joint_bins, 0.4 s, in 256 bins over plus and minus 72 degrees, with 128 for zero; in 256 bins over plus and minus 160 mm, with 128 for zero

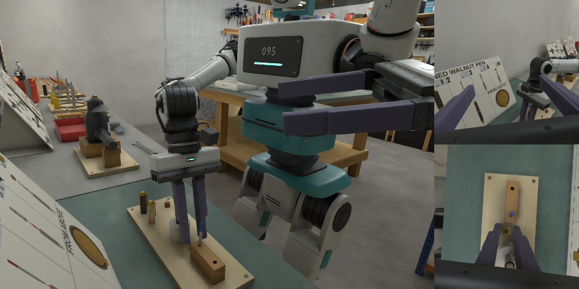R joints 65 -5 -72 70 63 -85 165, 464 142 48, 3 25 -97, 99 -10 0, 25. L joints 148 14 128 125 85 99 -150, 420 301 329, 67 -72 -18, -71 -69 14, 128. Torso joints 379. Base. Camera 702 522 385, -57 -76 -32, -80 59 4

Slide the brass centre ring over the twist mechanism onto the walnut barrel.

127 128 127 127 127 129 128 49 128 128 128 128 128 128 128 255 128 128 128 128
